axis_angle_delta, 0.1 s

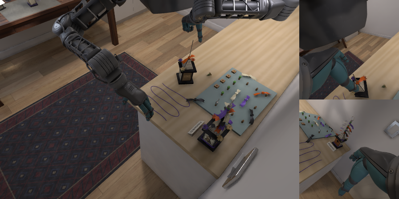R 412 -385 1016, 1 0 -100, 78 63 0, 96, tips 15 -12 123, 21 106 124, 4 106 125, -13 107 122. L 190 6 1106, 1 27 -96, 100 0 2, 58, tips 15 4 124, 15 -95 126, 6 -43 74, -10 -40 66. Base. Camera 815 -533 1612, -55 28 -79, 43 90 1

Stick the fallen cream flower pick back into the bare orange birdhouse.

right position: 0.0 0.0 0.0; thumb: 0.0 0.0 0.0; ring: 0.0 0.0 0.0
left position: 0.2 -0.5 -1.5; rotation: -0.12 -0.18 0.98 10.1; gripper: 4.5; thumb: 0.0 -1.2 0.0; index: 0.0 0.8 -0.1; middle: 0.0 0.0 0.1; ring: 0.0 0.0 0.0
base: 0.0 0.0 0.0
